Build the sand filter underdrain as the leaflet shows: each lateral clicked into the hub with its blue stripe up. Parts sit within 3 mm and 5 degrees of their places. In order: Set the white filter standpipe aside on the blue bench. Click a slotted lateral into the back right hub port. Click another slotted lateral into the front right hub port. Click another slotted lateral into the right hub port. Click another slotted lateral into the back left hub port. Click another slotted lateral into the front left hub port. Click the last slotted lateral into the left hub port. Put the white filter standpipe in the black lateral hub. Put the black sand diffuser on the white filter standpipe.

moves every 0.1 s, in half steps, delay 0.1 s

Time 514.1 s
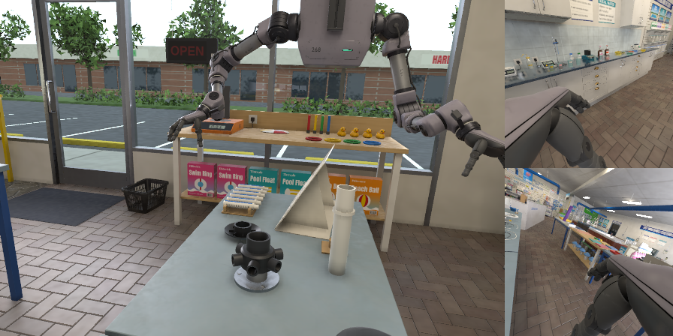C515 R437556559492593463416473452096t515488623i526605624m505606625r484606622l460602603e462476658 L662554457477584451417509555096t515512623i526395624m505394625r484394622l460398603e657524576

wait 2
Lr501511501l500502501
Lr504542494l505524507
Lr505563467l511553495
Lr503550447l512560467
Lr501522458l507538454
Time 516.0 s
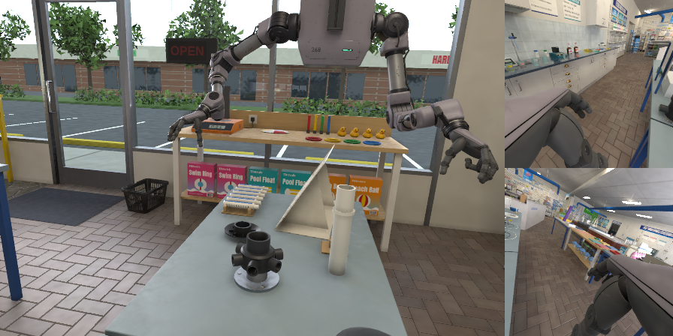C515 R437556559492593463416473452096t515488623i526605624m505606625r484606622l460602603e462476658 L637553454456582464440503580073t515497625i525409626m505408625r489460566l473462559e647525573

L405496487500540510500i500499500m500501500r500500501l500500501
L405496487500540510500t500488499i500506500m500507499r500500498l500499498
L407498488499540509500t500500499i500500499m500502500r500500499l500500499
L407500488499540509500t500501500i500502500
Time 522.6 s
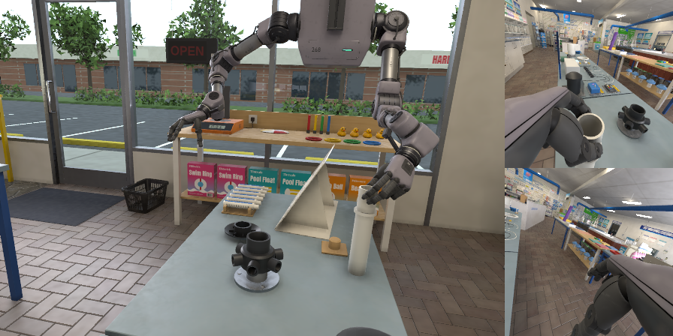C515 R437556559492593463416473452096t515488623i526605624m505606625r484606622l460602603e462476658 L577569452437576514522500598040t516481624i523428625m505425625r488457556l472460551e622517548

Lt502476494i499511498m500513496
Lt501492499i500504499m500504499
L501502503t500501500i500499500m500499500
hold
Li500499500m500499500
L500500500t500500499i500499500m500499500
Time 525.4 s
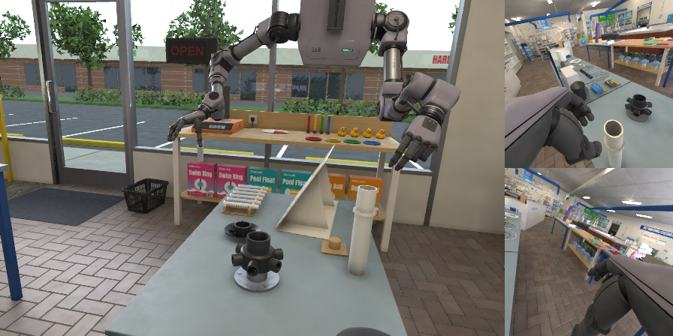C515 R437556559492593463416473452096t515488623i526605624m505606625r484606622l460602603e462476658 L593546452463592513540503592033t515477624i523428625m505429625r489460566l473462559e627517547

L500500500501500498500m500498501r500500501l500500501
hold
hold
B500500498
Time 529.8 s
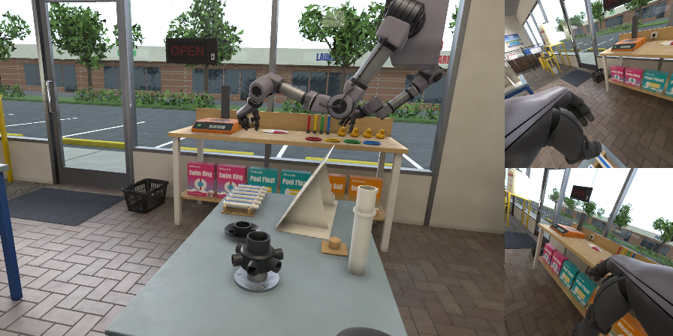C515 R648556731467593518477474594096t515488623i526605624m505606625r484606622l460602603e736476680 L501546612523593530576502435034t515478624i523429625m505428625r489460567l473462560e583517553

B488515443
B488514447
B489513452
B491512457
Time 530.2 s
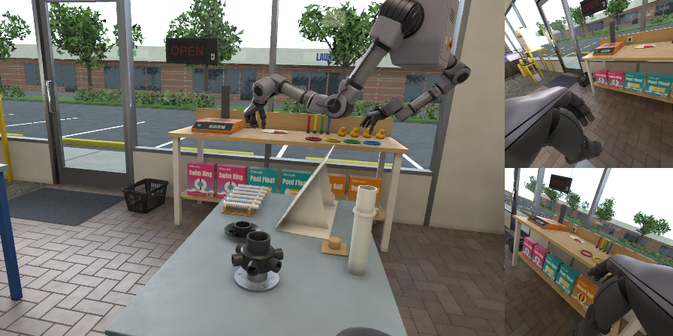C515 R675556722470593523493474596096t515488623i526605624m505606625r484606622l460602603e753476657 L511546629527593526564502423034t515478624i523429625m505428625r489460567l473462560e581517558

B492510462
B493509467
B494507473
B495506477
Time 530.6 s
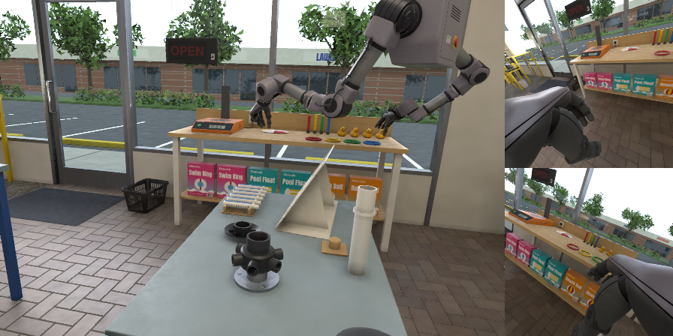C515 R692556714473593527504473596096t515488623i526605624m505606625r484606622l460602603e762476639 L518546640530593522555502417034t515478624i523429625m505428625r489460567l473462560e580517561

B496504483
B497503488
B498502494
hold
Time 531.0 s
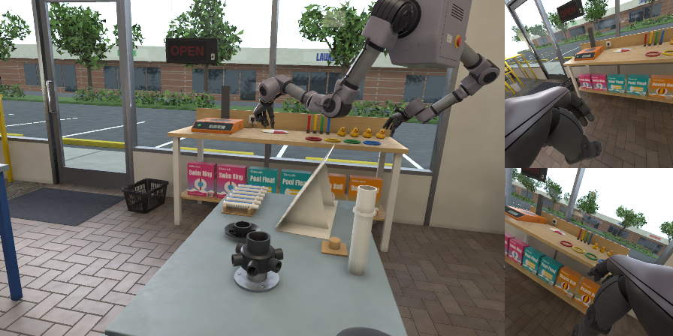C515 R700556709475593528509473596096t515488623i526605624m505606625r484606622l460602603e766476631 L522546644531593521551502414034t515478624i523429625m505428625r489460567l473462560e580517562

hold
hold
hold
hold
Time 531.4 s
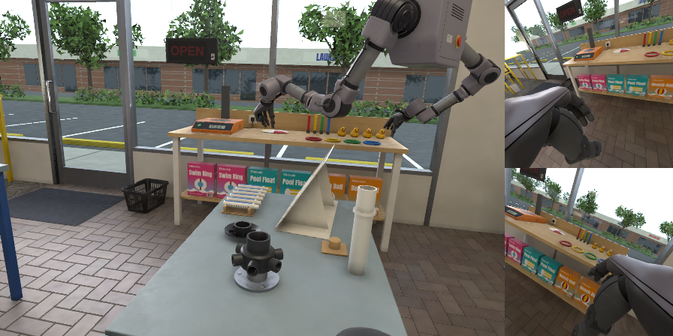C515 R700556708475593528510473596096t515488623i526605624m505606625r484606622l460602603e766476630 L523546644531593521550502414034t515478624i523429625m505428625r489460567l473462560e580517562

R500504500e500504500 L500504500
R500518500e500518500 L500516500e500518500
R500534500e500534500 L500534500e500534500
R500548500e498554492 L500548500e500544500
R500556500e495568482 L500556500e501546498
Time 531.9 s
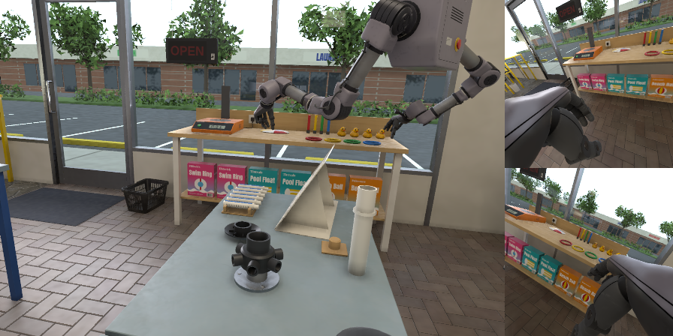C515 R701560708475593528510473596096t515488623i526605624m505606625r484606622l460602603e766480630 L523550644531593521550502414034t515478624i523429625m505428625r489460567l473462560e580520562

R498552499e495560487 L500552500e501544498
R500548500e499550494 L500548500e501544498
R500536500e502532508 L500538500e500542500
R500524500e508510524 L500524500e499538502
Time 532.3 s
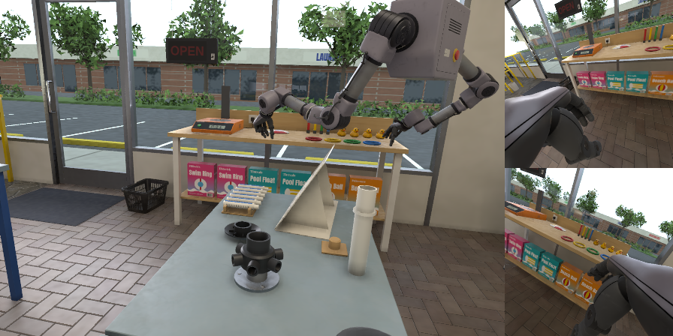C515 R700571708475593528510474596096t515488623i526605624m505606625r484606622l460602603e765492627 L523561644531593521550502414034t515478624i523429625m505428625r489460567l473462560e580529562

R500510500 L500510500
hold
hold
hold
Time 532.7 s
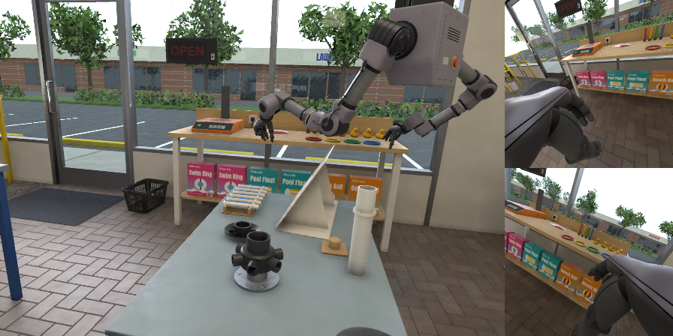C515 R701574708475593528510473596096t515488623i526605624m505606625r484606622l460602603e766493631 L523564645531593521550502414034t515478624i523429625m505428625r489460567l473462560e580534562

hold
L498510496496506499500
L495518489488512499500
L491528484480518501500
